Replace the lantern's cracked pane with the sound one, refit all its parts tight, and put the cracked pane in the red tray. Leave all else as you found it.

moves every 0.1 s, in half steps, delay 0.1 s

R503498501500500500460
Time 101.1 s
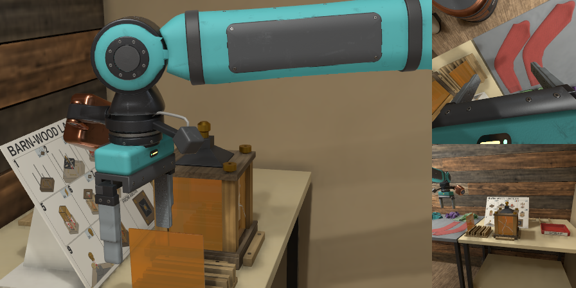C514 R478582432500600500458500409110

R505490520500500500460
R509478549500498500463
R515464586500496500500
R519456610500494500500
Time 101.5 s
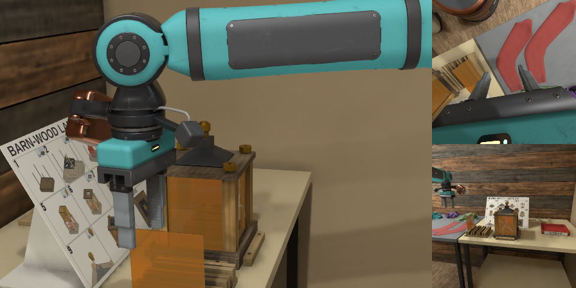C514 R479580438500600500459500409060

R521450626
R521450633500494500500
R521450637501494502500
R522450636
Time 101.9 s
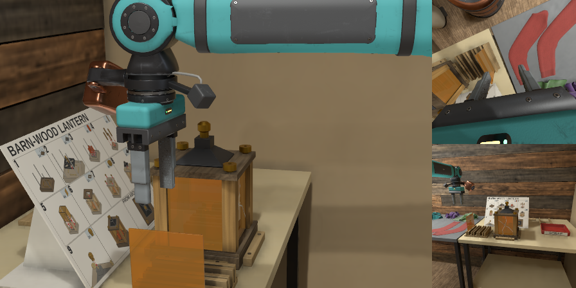C514 R482572459500600499462499408060

R522452635503494501500
R523452635502494499500
R521454638502494499500
R521454638502494499500
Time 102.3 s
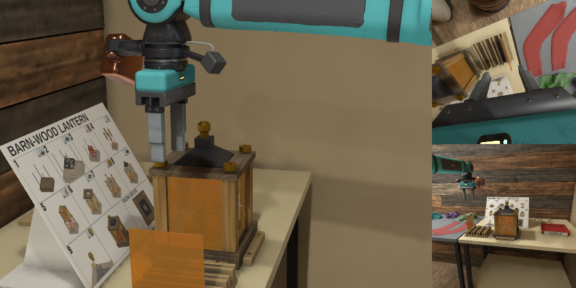C514 R485564482500600499465499406060

R522456637502494499500
R521458637502494499500
R522460639502494499500
R521464639502494499500
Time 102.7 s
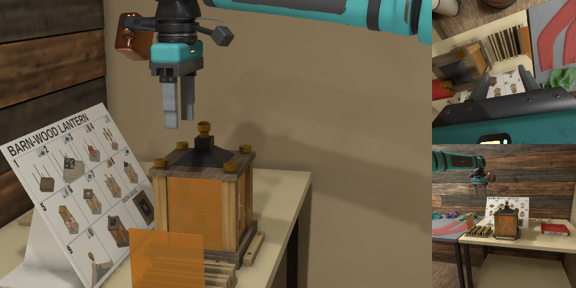C514 R488558501500600499468499405060

R522466640502494499500
R523472640502494499500
R521480638
R520492632500494500500
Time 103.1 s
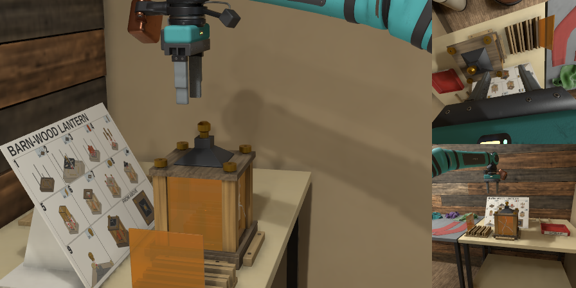C514 R492553528500600500471500404060

R517508610
R513524578
R508526541502498499500
R505518517
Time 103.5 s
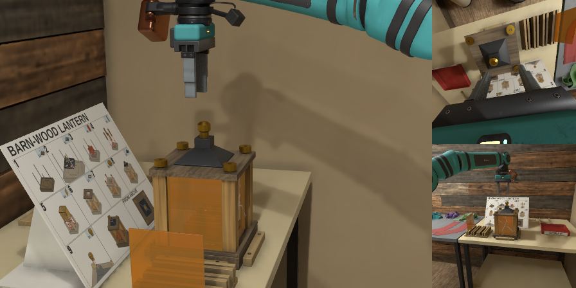C514 R494555543500600499473499404060

R503506503
hold
hold
hold
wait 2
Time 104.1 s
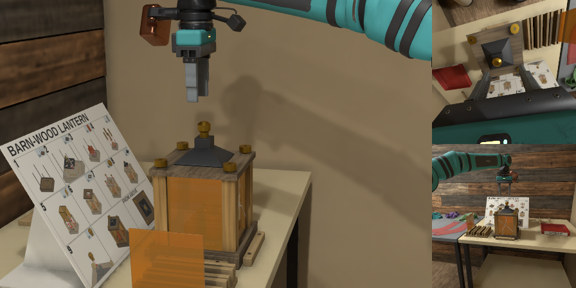C514 R494557544500600500474500404060

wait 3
R501496496
hold
R503494495
R503496495
hold
hold
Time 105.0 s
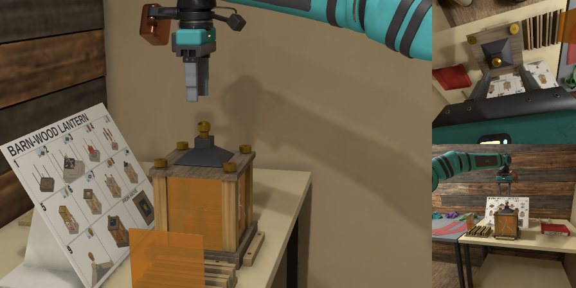C514 R495556544500600500474500404060

hold
R507526511
R514556519
R517580524
R516586520
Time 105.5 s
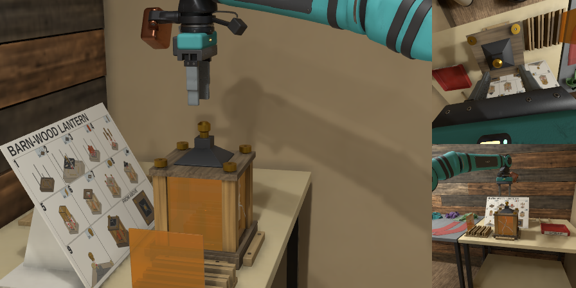C514 R495560545500600500474500404060

R511580511
R505572505
R502558499
R501544498
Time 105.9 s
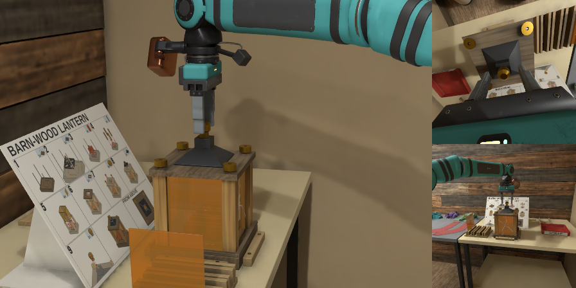C514 R497575548500600500474500404060

R501526498
R501510498500500500460
hold
R501498498
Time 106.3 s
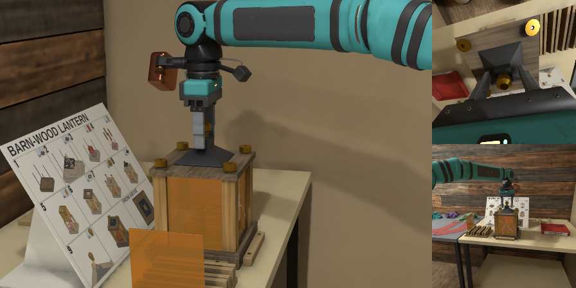C514 R497580548500600500474500404050

hold
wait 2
R501482498
R501464498
R507446504
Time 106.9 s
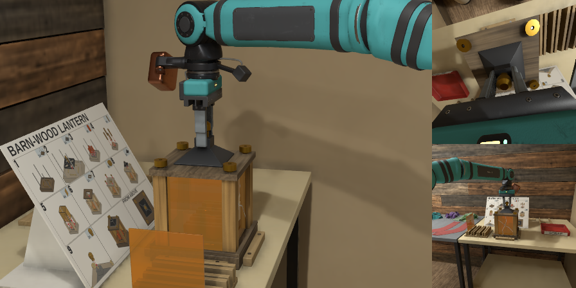C514 R497579548500600499474500404031

R517438518
R541444545
R562456575
R579478594
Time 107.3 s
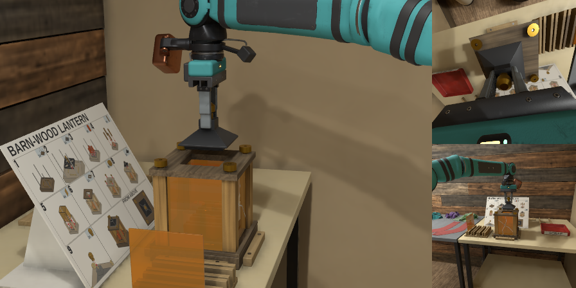C514 R502570554500600499474499404031

R586502603502500499500
R585528603
R584548599
R577568591
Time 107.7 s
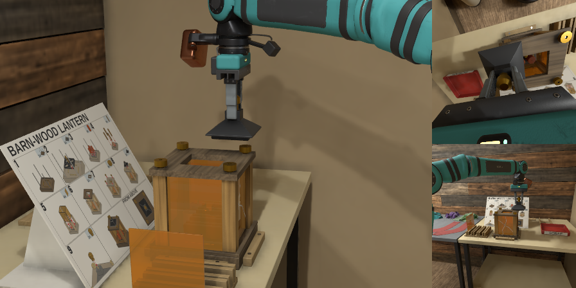C514 R514572570500600500474500404031

R571582584
R559598571
R550612561
R540622547
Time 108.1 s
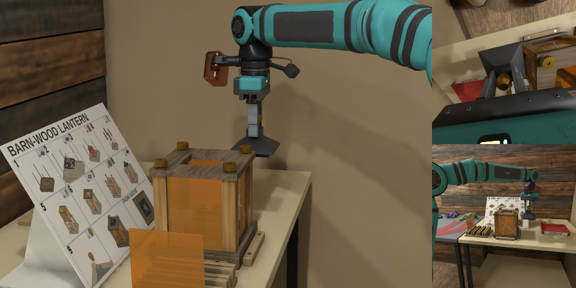C514 R526588585500600500474500404031

R533628537
R523630525
R514626515
R508606506
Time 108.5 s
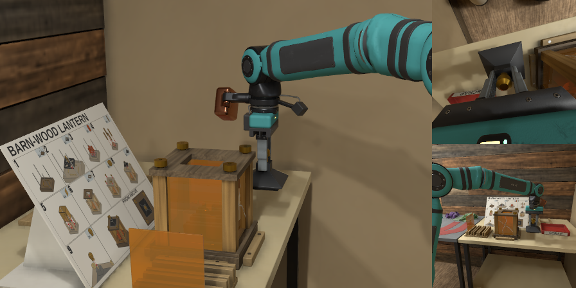C514 R531608590500600500474500404031

R504584501
R501560498
R501544498
R501524498
